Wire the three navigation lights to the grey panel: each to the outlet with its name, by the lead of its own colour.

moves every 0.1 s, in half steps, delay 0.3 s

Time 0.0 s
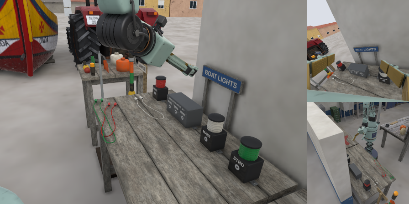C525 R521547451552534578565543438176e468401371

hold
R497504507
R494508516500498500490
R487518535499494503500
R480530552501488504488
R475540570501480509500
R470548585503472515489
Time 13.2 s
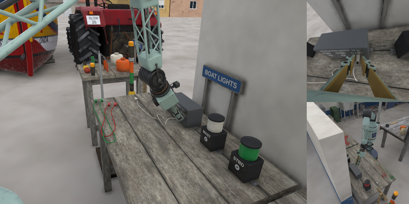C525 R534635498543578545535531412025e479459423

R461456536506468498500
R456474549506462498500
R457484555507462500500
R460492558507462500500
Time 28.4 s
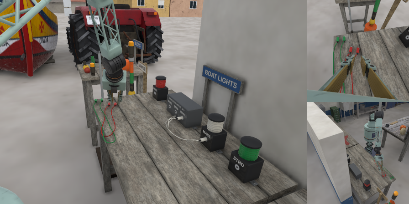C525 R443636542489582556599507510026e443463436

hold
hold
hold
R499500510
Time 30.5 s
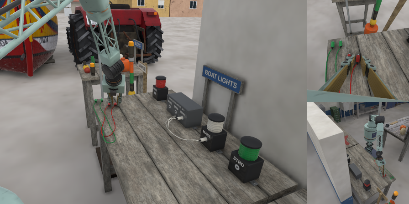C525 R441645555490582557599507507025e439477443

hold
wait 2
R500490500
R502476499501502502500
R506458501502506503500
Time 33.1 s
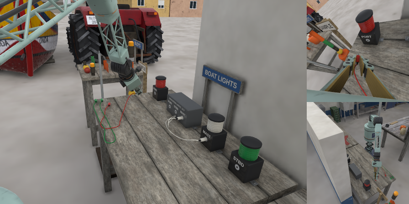C525 R478633574523568570551553432014e446482444

R551510519509522506500
R543506517
R531502513
R517500508
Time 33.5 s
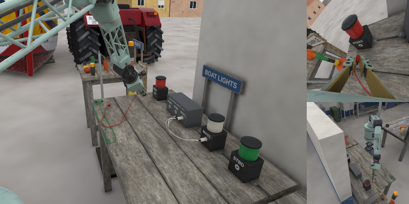C525 R488637578532566568532561427014e447490446

R509500503
R504500502
R501500502502502499500
hold
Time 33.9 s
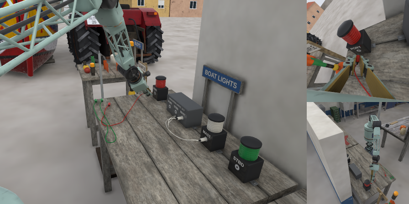C525 R493637580533565569531561427014e449492446

hold
hold
R504500502500498500500
R511500505
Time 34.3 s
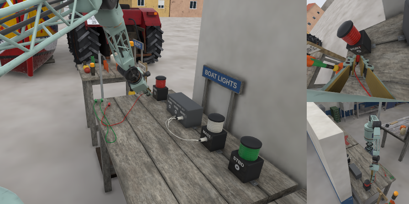C525 R493637581533564569531562427014e449493447

R516500506500498500500
R516500506
R516500506
R516500506
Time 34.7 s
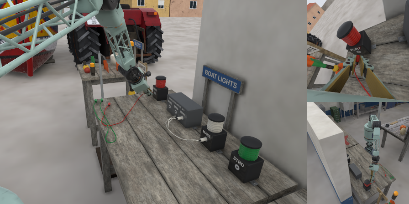C525 R495637581533565569531561428014e451494447

R517498508
R523498509
R525498512
R527498511
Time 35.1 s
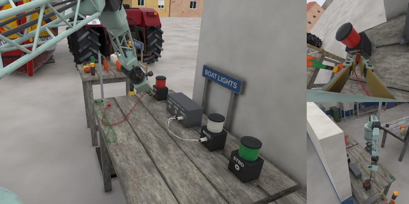C525 R497637582532565569532561428014e452495446

R524496511
hold
hold
R509498503
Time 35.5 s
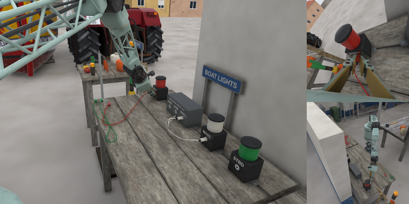C525 R499637583531566569532561427014e454496446

R503498501
R500498500
R499498498
hold
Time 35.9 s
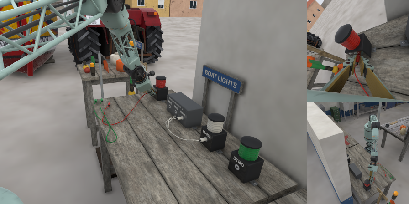C525 R499637583531565569532561428014e454496446

R499500498502500499511
R502498499
hold
hold
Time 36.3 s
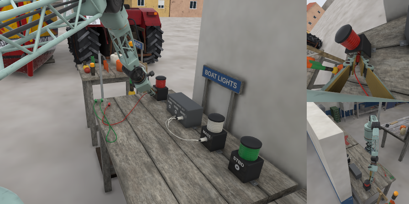C525 R499637583532564569532562428014e453496447

hold
hold
hold
R497492492
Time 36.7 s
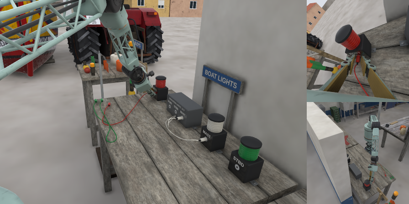C525 R499637583533564569532562428026e453495446

R494482484497500499500
R488464472496494498500
R482454462493488493500
R470452455491480489500
R455460458487474487500
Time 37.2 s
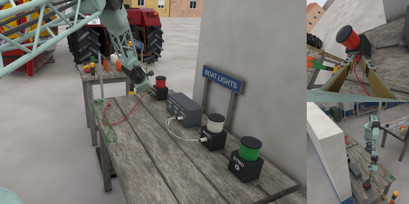C525 R498634581533564569532561428026e452490445

R447474461486470486500
R441484462486468486500
R437494463486468486500
R436498466486468486500
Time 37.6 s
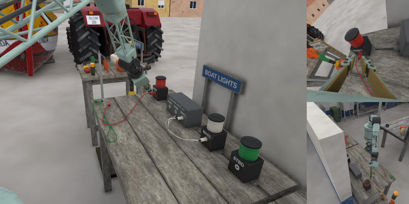C525 R492626573529566570546555430026e451479442

R434502467488466486500
R434504467488466486500
R434508467487466487500
R433510468487466487500
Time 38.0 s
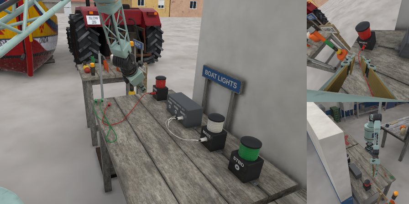C525 R479624566521569570566543438026e448470439

R436510468489466488500
R436510468491466489500
R434514467491464489500
R434516467489464488500
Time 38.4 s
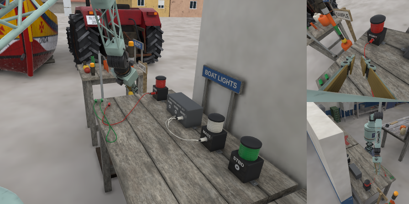C525 R466625559512572568583530453026e444465437

R434518467489464488500
R434518470491464489500
R438520469491464489500
R437522467492466491500
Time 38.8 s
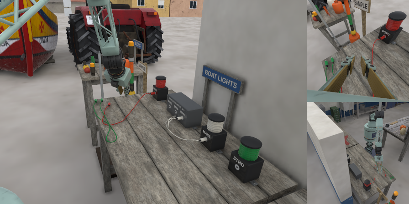C525 R453627552503575566594519473026e441462436

R441526470493470493500
R449530474494476494500
R463528481495484496500
R477524487
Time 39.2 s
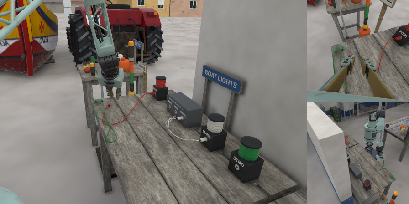C525 R439631545494580560600509498026e436461437

R488516493497498502500
R495512496
R499506498
hold
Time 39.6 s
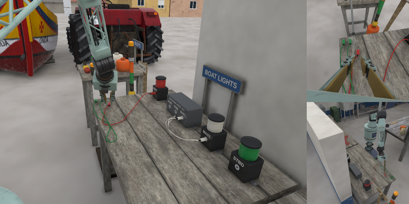C525 R432636542491581558600506507026e434463438

hold
hold
R499500510
R498502523
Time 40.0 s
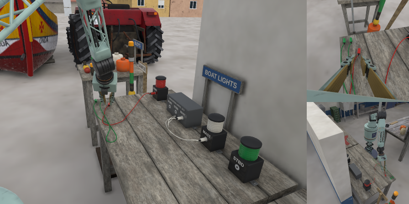C525 R432637541490582557599507507026e434464438

R496510541
R495516554500502500500
R496522551
R498524537502502499500
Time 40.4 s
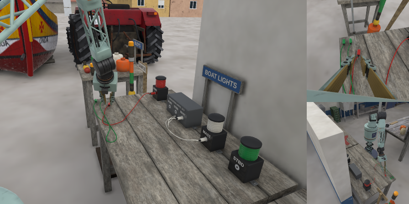C525 R432638544490582556599507507026e434465439

R501520523
R502518513
R500512507
R501506504
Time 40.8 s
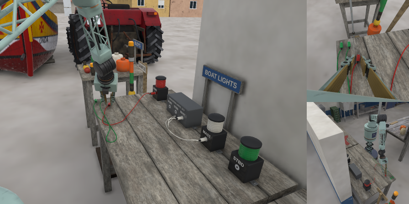C525 R431643553490582556600507507026e432473442

hold
hold
R500500500
R500500500500500500474
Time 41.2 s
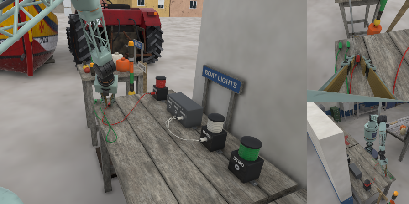C525 R431645555491582557600507506026e432476444

hold
hold
hold
hold
hold
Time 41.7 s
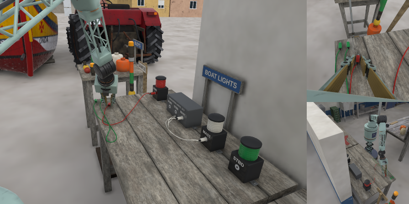C525 R431645555491582557600507506021e432476444

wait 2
R500490500
R502476499
R510454493501504502500
R523442487502512506500
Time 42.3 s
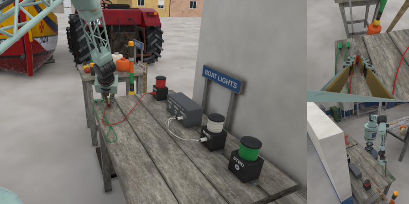C525 R431645555491582557600507506014e432476444

R543446478502520511500
R559456470502528513500
R569470466502532513500
R572476464502534513500
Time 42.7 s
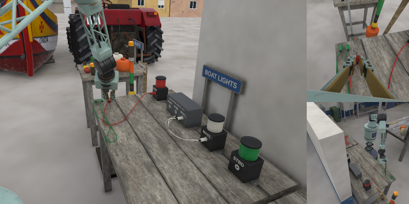C525 R433637554492581558600508502014e433469441

R573486465501534512500
R574488467501536512500
R575490464501536512500
R575494464501536509500
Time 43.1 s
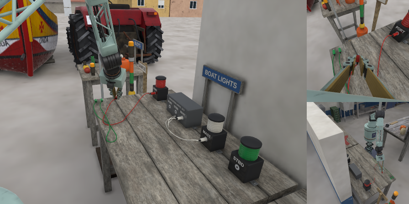C525 R448629546497579561596520479014e442460435

R578498465503536508500
R576502463500538507500
R579504464502538506500
R578506465501538504500
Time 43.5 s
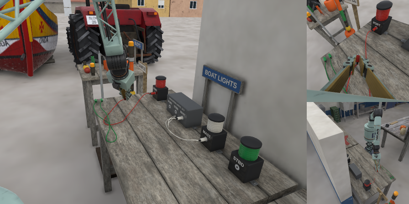C525 R462627540505578562587528459014e446457433

R579510467501538504500
R579514467499540503500
R580518468501538502500
R580520475503538501500
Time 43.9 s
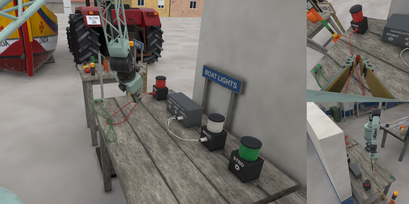C525 R478628532516578561572534439014e452456431

R582524489504538499500
R580528502504536499500
R574526513506528498500
R564516520508520497500
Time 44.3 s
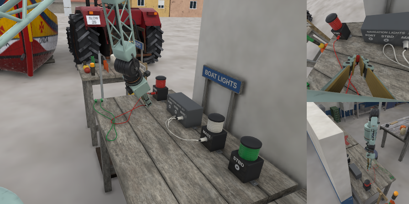C525 R494631526528578556552537423014e457458431

R545506520
R531502518
R518500509
R509500506
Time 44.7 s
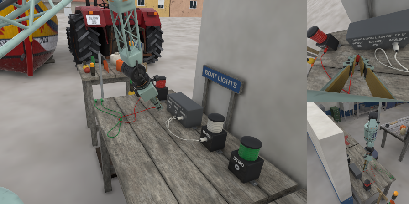C525 R510636527539576552535540415014e461466433

R504500502
hold
hold
hold
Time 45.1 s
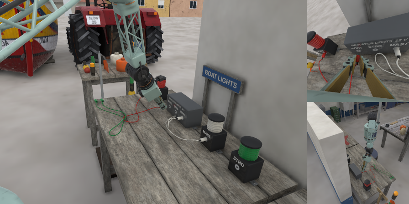C525 R514636530540575552534541415014e463468434

hold
R505500504
R511502505
R515502504
R515500504
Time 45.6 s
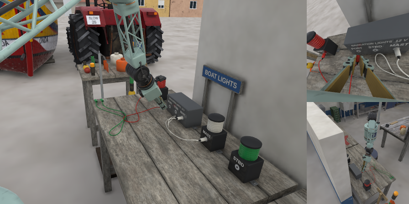C525 R515636530540575552534541415014e464468434

R514498507
R514500507
R517500508
R521500510
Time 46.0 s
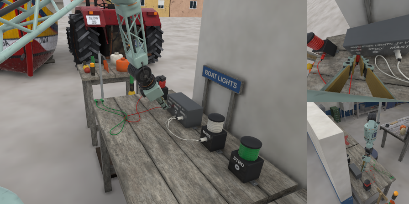C525 R517636531540575552534541415014e465469433

R524500511
R525498512
R521498510
hold
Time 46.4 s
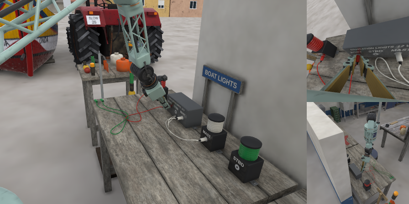C525 R519636532539576552534540415014e467469433

hold
R511500505
R504500502
R500500500
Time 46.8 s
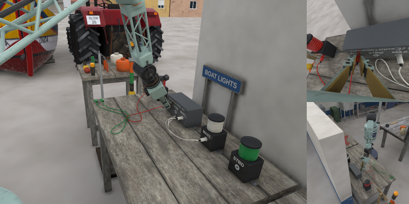C525 R520636532537577552535540415014e468469433

R499498498
R499498498
R501500497500502500511
hold
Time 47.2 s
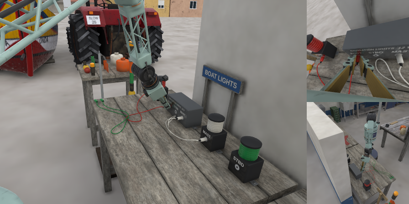C525 R520636532539575553535541416014e467470433

hold
hold
hold
hold
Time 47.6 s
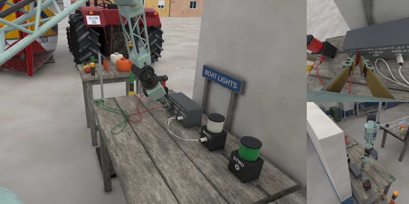C525 R520636532540575552534541415020e467470433

hold
R497488495
R491476489500498500500
R477454484499492498500
R463442484498486497500
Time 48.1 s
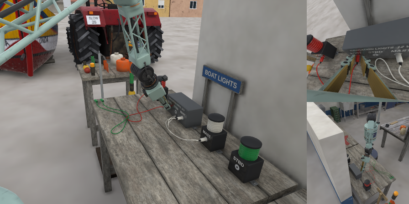C525 R520636532540575552534541415025e467470433

R442444496498476497500
R426458508497468495500
R418478518495462496500
R415486523495460496500
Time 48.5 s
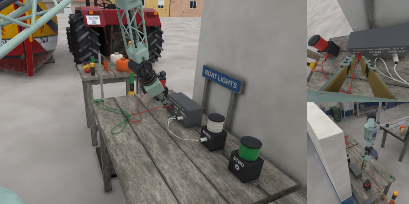C525 R515628529539575554539540417025e464461430

R415494528495460496500
R414500529497460495500
R414502529497460495500
R415504528497458495500
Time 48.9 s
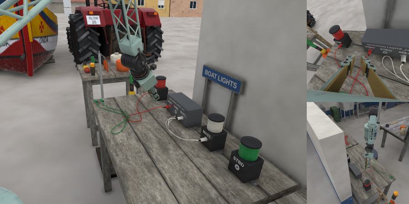C525 R497621533526575561562535430025e458454428

R416508530497458495500
R415508531497458495500
R415510528498460494500
R417514527497460492500
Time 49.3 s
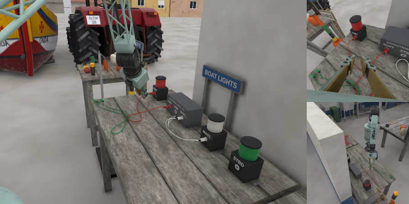C525 R480622538513576564581529449025e454454430

R417514527497460492500
R418514528499460491500
R420516527498460489500
R420518527498460489500
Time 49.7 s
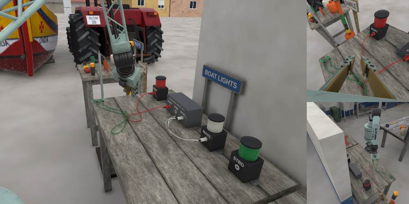C525 R463624544500577563594523473025e448457432

R420518527499462488500
R423520525498462487500
R422520528500462486500
R424524527500464486500
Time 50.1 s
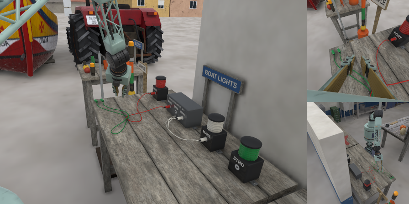C525 R448626549491579561599515496025e444460435

R427528525499470488500
R432528524501476490500
R451526516501486494500
R469522511502492499500
